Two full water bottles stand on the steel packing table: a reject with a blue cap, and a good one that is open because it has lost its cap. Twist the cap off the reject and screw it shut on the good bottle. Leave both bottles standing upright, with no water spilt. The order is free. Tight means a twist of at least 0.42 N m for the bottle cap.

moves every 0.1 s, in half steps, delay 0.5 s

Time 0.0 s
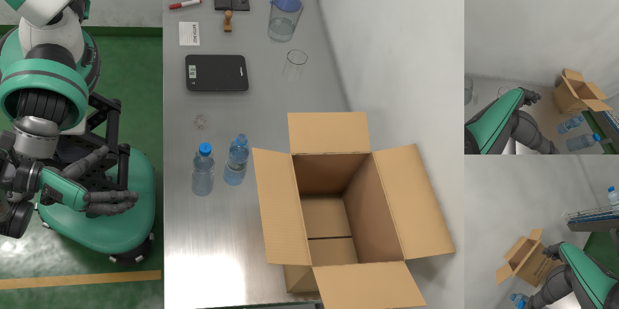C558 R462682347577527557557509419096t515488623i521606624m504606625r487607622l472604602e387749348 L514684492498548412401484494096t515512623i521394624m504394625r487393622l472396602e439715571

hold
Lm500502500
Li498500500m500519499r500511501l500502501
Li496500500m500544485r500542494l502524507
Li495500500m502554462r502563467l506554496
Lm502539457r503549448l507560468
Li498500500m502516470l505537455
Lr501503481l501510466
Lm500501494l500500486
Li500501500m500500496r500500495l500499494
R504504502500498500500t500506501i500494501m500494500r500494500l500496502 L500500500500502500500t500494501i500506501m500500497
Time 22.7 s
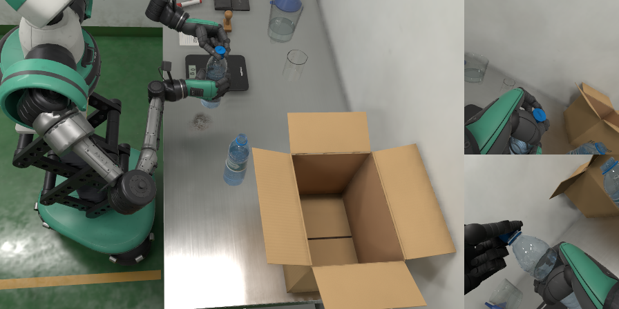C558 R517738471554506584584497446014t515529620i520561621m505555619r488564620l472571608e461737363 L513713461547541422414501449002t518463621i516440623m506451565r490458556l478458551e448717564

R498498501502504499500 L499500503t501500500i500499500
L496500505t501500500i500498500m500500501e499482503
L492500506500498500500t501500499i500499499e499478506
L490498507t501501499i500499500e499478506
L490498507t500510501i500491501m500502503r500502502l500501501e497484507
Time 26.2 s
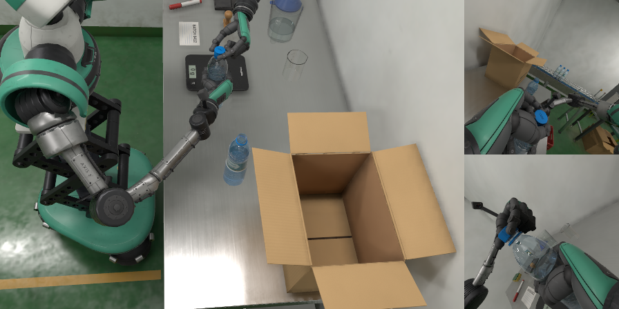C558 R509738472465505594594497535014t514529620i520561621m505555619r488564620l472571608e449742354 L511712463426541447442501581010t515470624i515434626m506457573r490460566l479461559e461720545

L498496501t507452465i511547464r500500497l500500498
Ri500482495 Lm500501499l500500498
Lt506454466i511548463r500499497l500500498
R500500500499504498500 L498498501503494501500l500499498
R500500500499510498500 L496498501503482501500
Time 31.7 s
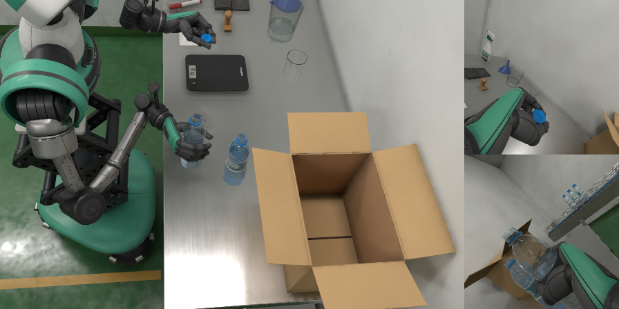C558 R507740402599505486486494401015t515529620i522562622m505555619r488564620l473572608e425766366 L505705465577541451446500416002t515465622i517443623m506453562r490457555l478458551e460692550

R521534488501510502500e494514545
R512528497e491510533
R504518499i498480493e488506522
R502514499502500499500t504538483i498483494l500496500e489506519
Rt501517495i499493498l500498500e493504514
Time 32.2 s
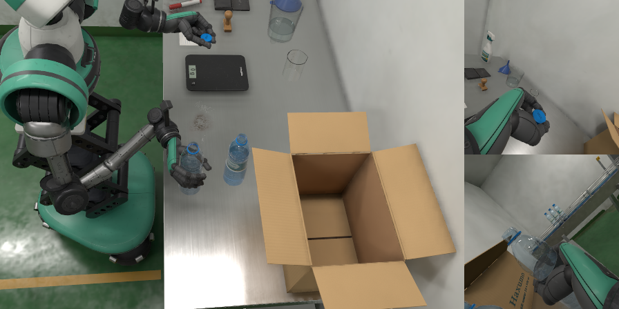C558 R507744381590504457458493410014t516529620i523561621m505555619r488564620l473572608e412772376 L505705465577541451446500416002t517465622i517443623m506453562r490457555l478458551e460692549

Rt500499500i500501501l500501500
Ri501502501m500501500r500501500
R501502502501500502500t499500500i501502501m500502501r500503500l500502500
Rt500501499i500502500m500503500r500503500l500502500
Rt499499500i500504500m500506501r500506500l500505500
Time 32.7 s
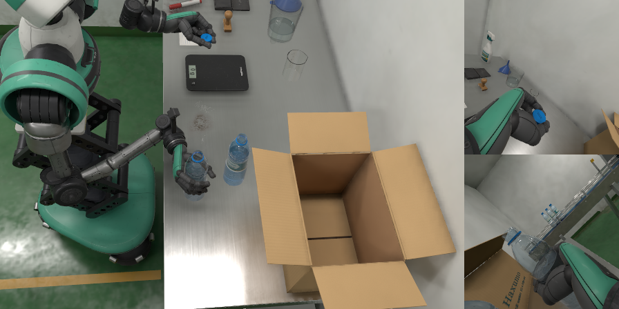C558 R509750379589504455455494411014t516529620i522561621m505555619r488564620l474572608e409774384 L505705465577541451446500416002t517465622i517443623m506453562r490457555l478458551e460692549

Rt499495502i499508501m500513503r500508501l499505501
R502500499t498493503i498510502m499513504r500507501
Rt499493503i498510502m499511503r500505501l499501501
Rt500497501i499504501m499507502r500503500
R498500501t500493501i500506501m500510502r500508500l499505501
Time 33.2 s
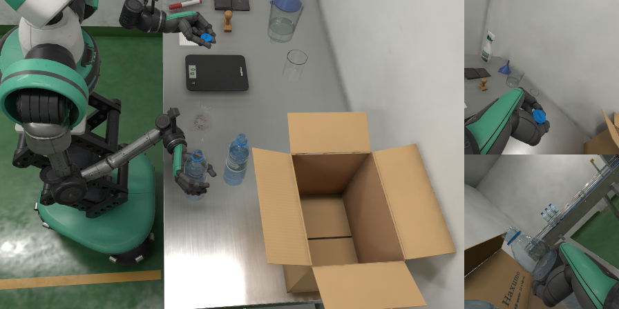C558 R509750379589505455455494411023t516524621i523566623m505558620r488567621l474575608e409775385 L505705465577541451446500416002t517465622i517443623m506453562r490457555l478458551e460692549

R497500502t500490500i500506500m500510501r500509500l500509500
R495498503t500489500
R495498503t500496500i500502500m500504500l500504499
R492498503t500502500l500502499
R491500504r500501500l500499500
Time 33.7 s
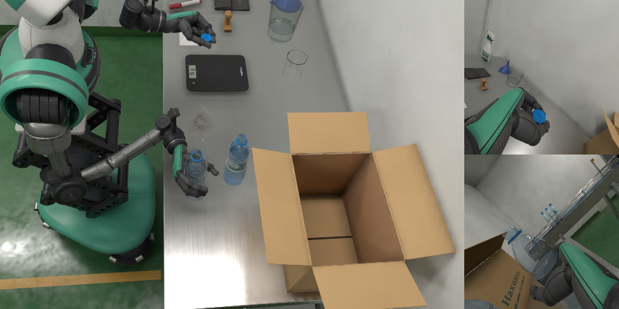C558 R509751379589505455455494411046t515516624i521578625m504575624r488576622l472580609e409775385 L505705465577541451446500416002t517465622i517443623m506453562r490457555l478458551e460692549

R492500503l500498501
R495500503l500497501
hold
R498500501 Li506531482
hold
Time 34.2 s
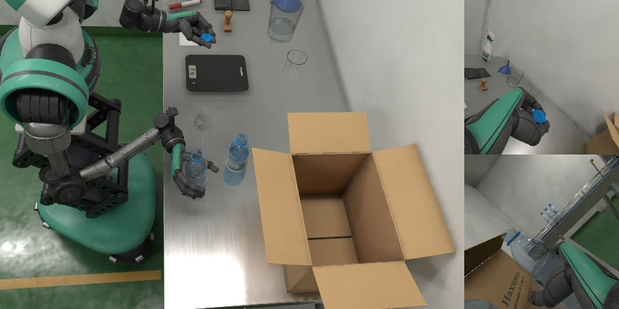C558 R508750380589505455455494411062t515507624i521584625m504584625r488584622l472590608e408775385 L505705465577541451446500416002t517465622i517443623m506453562r490457555l478458551e460692549

hold
R498498504t500499500i500502500m500502500r500502500l500502500
R497498507t500493500i500507500m500507500r500507500l500507498
R494500509t500488500i500513500m500512500r500512500l500510496
R494500509m500510500r500510500l501505498
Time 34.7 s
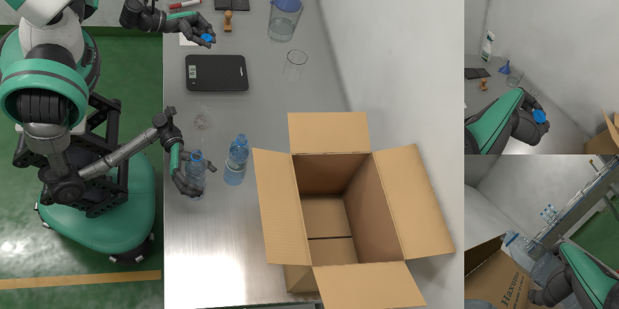C558 R507751381589505455455494411060t515509624i521584625m504584625r488585622l472587609e407775385 L505705465577541451446500416002t517465622i517443623m506453562r490457555l478458551e460692549

R491500508m500506500l500505498
R488498508l499505498
R484500508
R479500509
R469498515
